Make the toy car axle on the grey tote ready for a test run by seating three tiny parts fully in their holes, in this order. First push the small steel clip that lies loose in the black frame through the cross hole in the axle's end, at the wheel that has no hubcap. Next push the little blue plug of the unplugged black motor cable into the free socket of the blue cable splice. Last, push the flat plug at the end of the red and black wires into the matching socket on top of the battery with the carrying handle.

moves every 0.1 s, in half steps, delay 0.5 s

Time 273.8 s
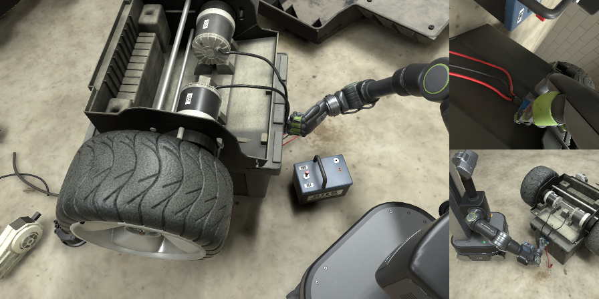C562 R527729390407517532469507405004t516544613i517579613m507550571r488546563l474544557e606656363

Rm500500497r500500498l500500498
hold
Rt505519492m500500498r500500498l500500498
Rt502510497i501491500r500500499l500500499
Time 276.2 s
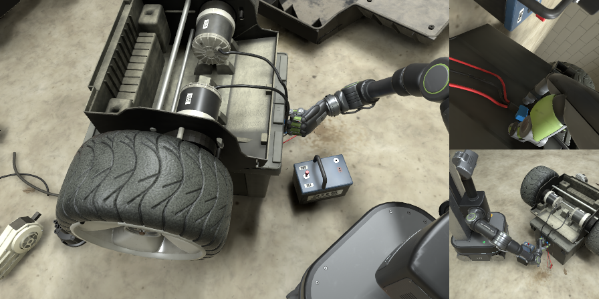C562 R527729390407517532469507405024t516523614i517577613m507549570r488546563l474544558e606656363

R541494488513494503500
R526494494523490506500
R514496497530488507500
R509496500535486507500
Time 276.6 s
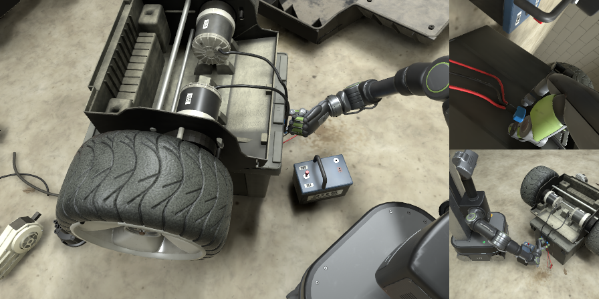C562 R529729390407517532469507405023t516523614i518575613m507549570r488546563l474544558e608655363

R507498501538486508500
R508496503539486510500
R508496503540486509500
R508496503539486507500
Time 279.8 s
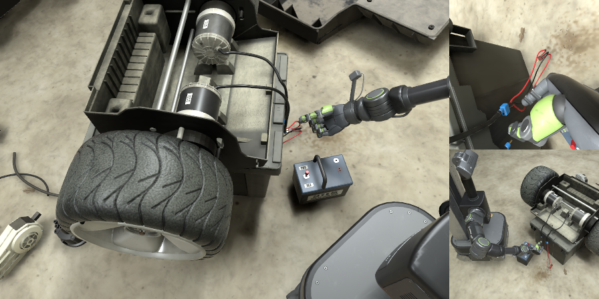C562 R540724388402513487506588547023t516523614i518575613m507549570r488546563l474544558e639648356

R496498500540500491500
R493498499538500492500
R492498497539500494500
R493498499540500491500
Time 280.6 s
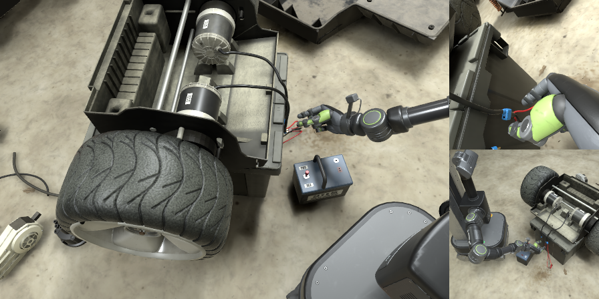C562 R539725389404529496511549587023t516523614i518575613m507549570r488546563l474544558e642658355

R496500500532500493500
R497502499524502495500
R497500499
hold
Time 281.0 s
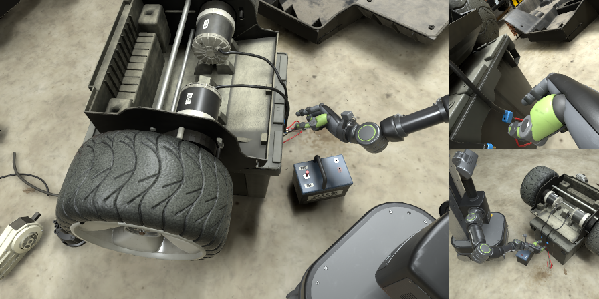C562 R538725389406535506514522597023t516523614i518575613m507549570r488546563l474544558e637659357

R500498500502500499500
hold
hold
R485506501504504500500
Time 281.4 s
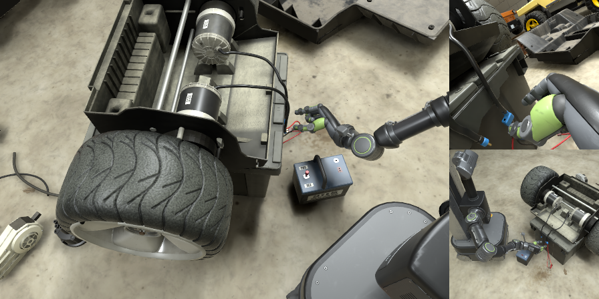C562 R537725389408537514515501599023t516523614i518575613m507549570r488546563l474544558e632660359

R470512504508510498500
R462516504510512497500
R464512505508512498500
R470512504
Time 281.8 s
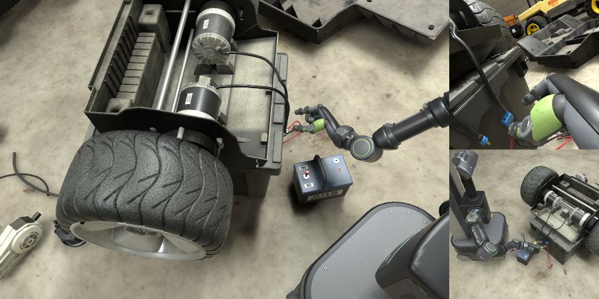C562 R537725389408537514515500599023t516523614i518575613m507549570r488546563l474544558e632660359

R477508503
R486504503502502499500
R490502503
hold
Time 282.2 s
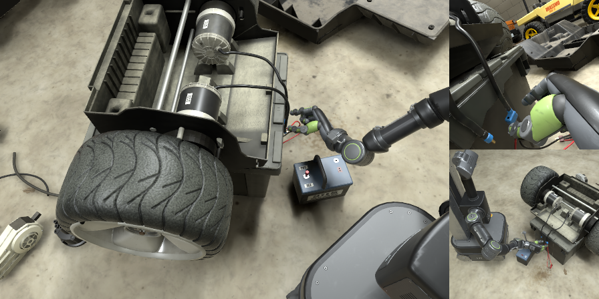C562 R532727390410537520520495598023t516523614i518575613m507549570r488546563l474544558e624662362

hold
hold
Rt500506500i501494500
hold
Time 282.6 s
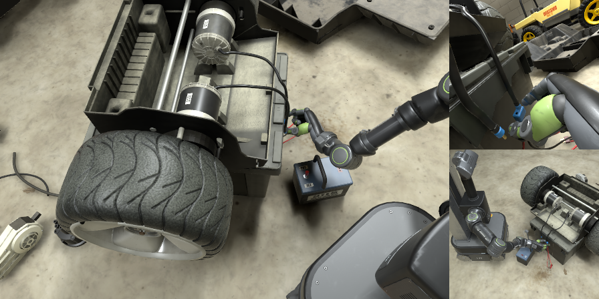C562 R527729391411537525524493597023t516523614i518575613m507549570r488546563l474544558e616664363

Rt500506500
Rt500505500i500495500
Rt500505500i500495500
Rt500505500
Rt500506500i501496500
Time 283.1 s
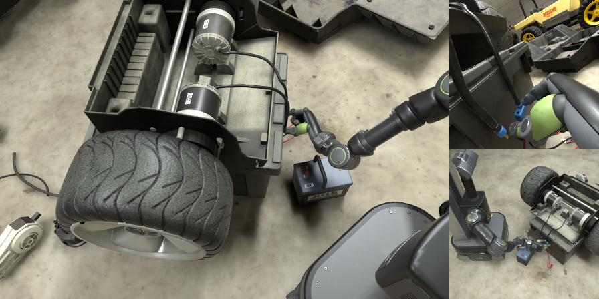C562 R527729391411537525524493597019t516526614i518573613m507549570r488546563l474544558e616664363

Rt501506498
Rt502514495i502490498m500500498r500500498l500500499
Rt502520492i502482495m500500497l500500498
Rt502519492i502480494r500500497
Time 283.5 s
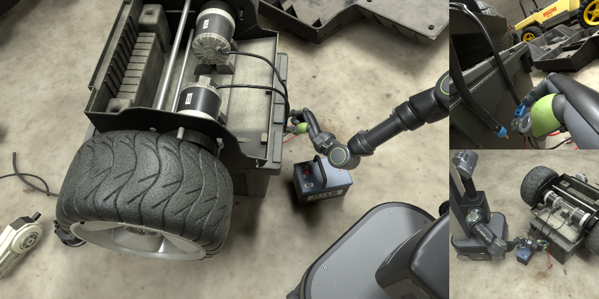C562 R527729391411537525524493597010t516532614i519567613m507549570r488546563l474544558e616664363

Rm500500497l500500498
Rt504518493r500500498l500500498
Rt504519493i503481495m500500497r500500498
Rr500500498l500500498
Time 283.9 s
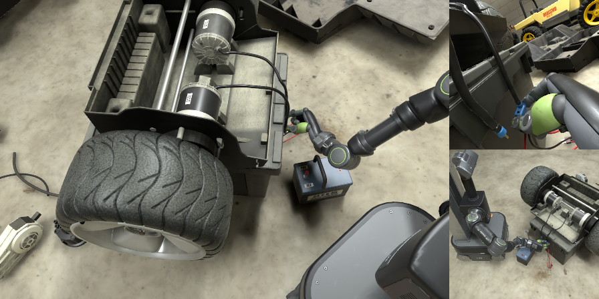C562 R527729391411537525524493597007t516534613i519567613m507550569r488546562l474544557e616664363

hold
Rt504520492m500500498r500500498l500500498
R500498496500498496500
R499496489496498488500
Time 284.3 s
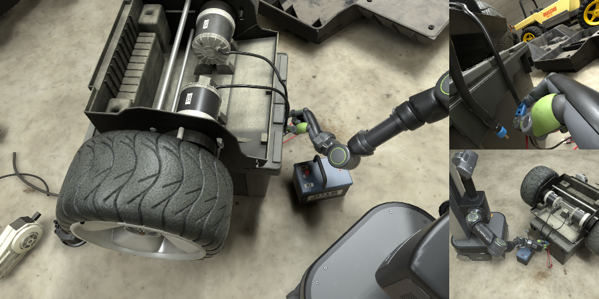C562 R527729391411537525524493597007t515534613i519566613m507550566r488546560l474544554e616664363

R498496483495498480500i503483495m500500498r500501498l500501499
R498494479494498474500
R499494476494496470500
R498494474493496468500
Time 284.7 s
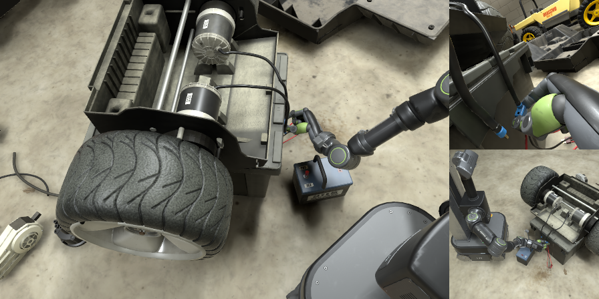C562 R527729391411538525524493597008t515533613i519564613m507550564r488546558l474544552e616664363

R498496474493496468500t505522492i502486496m500501500r500501499
R497496472494496470500
R499496476495496471500
R498496479495496476500
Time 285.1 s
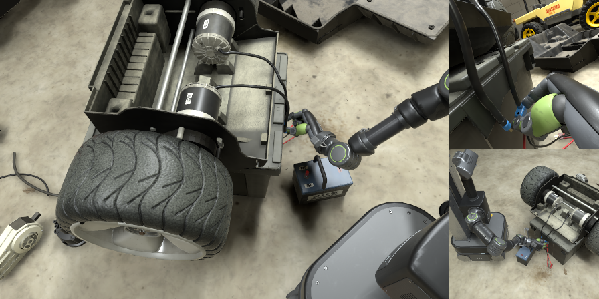C562 R527729387417551522521493598008t516532613i520563612m507550562r488547556l474545551e617660363

R498496483495498480500e491486500
R498498487496498484500e491492500
R498498492e496498500
R498498496500500496500
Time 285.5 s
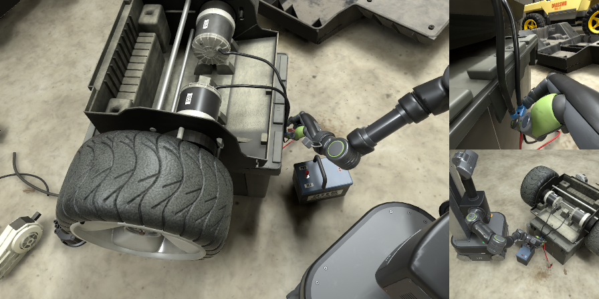C562 R527729382429568517517494598009t518532614i521563612m507550561r488548555l474545551e616654363

hold
hold
hold
hold
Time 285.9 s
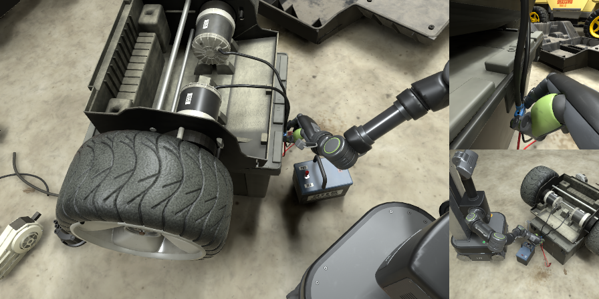C562 R528728379438577513515495599009t518532614i521563612m507551561r488548555l474545551e614652363

R500498500504500500500
R502496499507498501500
R502496499509498500500
R503494501509500500500
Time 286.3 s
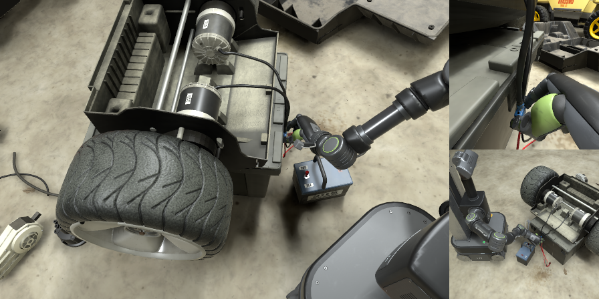C562 R527728379438578513515495599009t518532614i521563612m507551561r488548555l474545551e614652363

R502494499509500500500
R502494499509500500500
hold
hold
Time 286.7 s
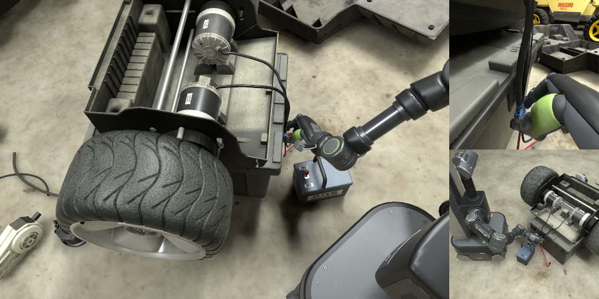C562 R528728379438577515514492599009t518532614i521563612m507551561r488548555l474545551e614652363

hold
R500498500
R501496502
hold
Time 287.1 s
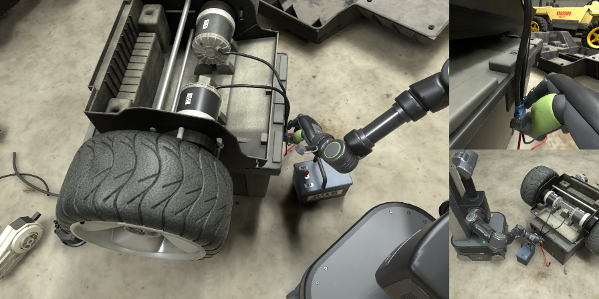C562 R528727380438576519515487598009t518532614i521563612m507551561r488548555l474545551e613653363

hold
hold
R500496500
R499494498
R499494498
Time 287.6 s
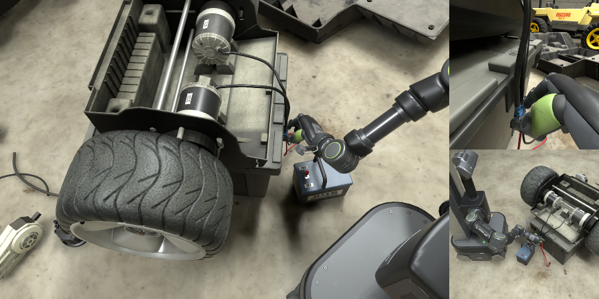C562 R528727380438576520515487598009t517532614i521563612m507551561r488548555l474545551e614652363

R497494499
hold
Rt505523492
hold
hold
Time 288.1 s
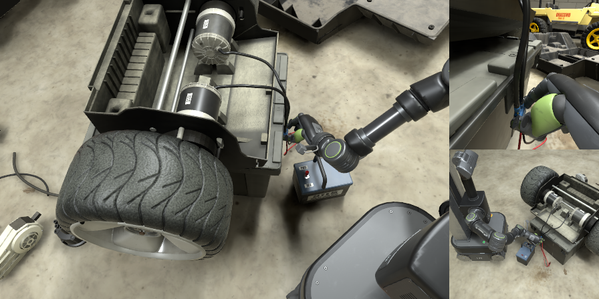C562 R528726380438576520515487598009t517532614i521563612m507551561r488548555l474545551e614652363

hold
hold
hold
R500496500
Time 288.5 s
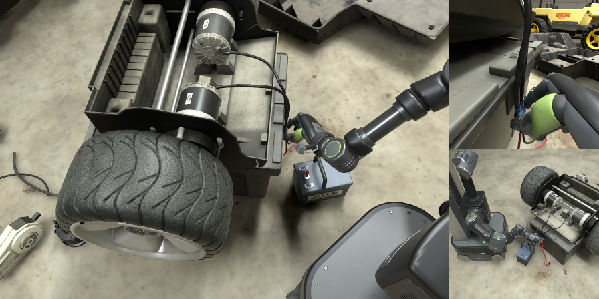C562 R528726380438576520515487598009t518532614i521563612m507551561r488548555l474545551e614652363

R499494498
R499494498
hold
R500496500
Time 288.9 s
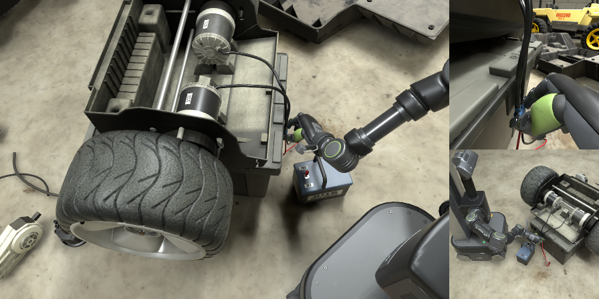C562 R528726380438576520515487598009t519532614i521563612m507551561r488548555l474545551e614652363

hold
hold
hold
hold
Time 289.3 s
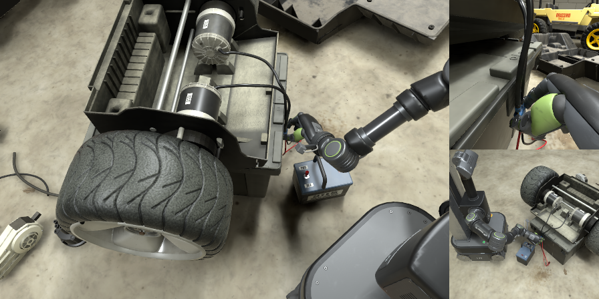C562 R528725380438576520515487598009t519532614i521563612m507551561r488548555l474545551e614652363

R500504500
R500508500
R501508497
R503504496
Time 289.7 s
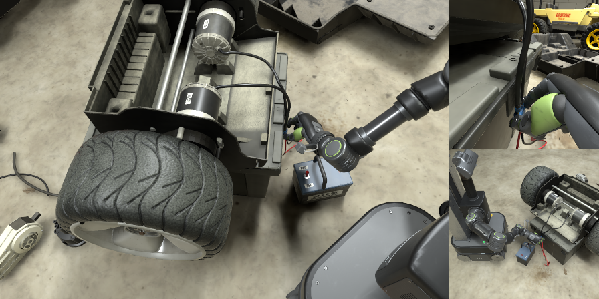C562 R528725380438576520515487598009t519532614i521563612m507551561r488548555l474545551e614652363

hold
hold
hold
R501496497
R501492497
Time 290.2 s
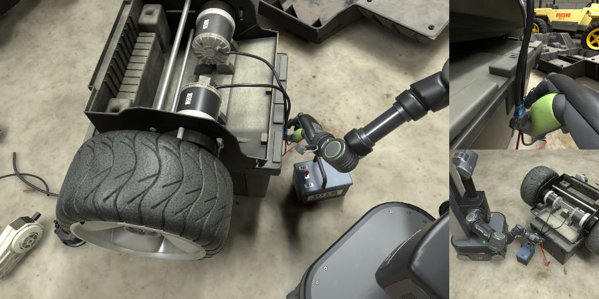C562 R528726380438576520515487598009t519532614i521563612m507551561r488548555l474545551e614652363

hold
hold
Rt502523491
hold
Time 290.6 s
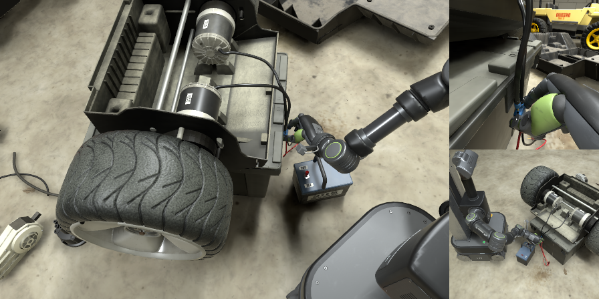C562 R528726379438576520515487598009t519532614i521563612m507551561r488548555l474545551e614652363

hold
hold
hold
R500496500
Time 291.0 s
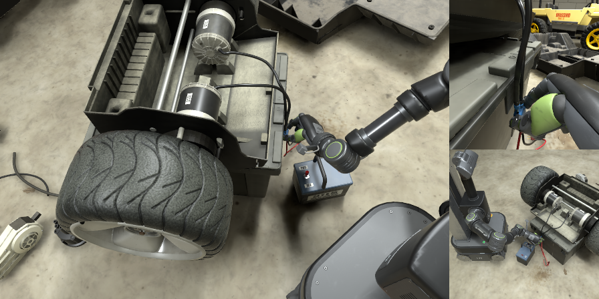C562 R529725379438576520515487598009t519532614i521563612m507551561r488548555l474545551e614652363

R500494500
R499492498
hold
R498494501
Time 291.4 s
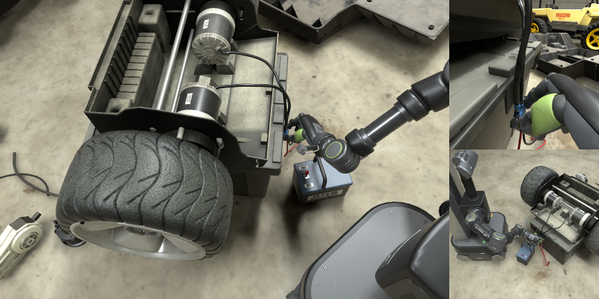C562 R529725379438576520515487598009t518532614i521563612m507551561r488548555l474545551e614652363

hold
hold
Rt505523491
hold
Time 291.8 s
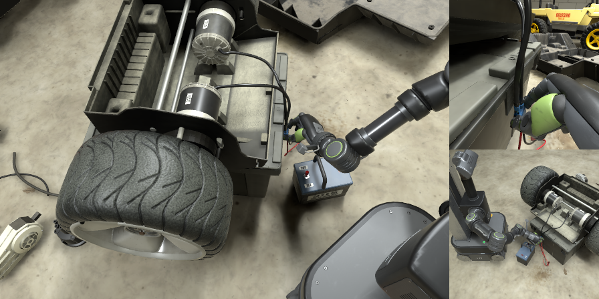C562 R529724379438576519515487598009t517532614i521563612m507551561r488548555l474545551e615651363

hold
R500502500
hold
hold
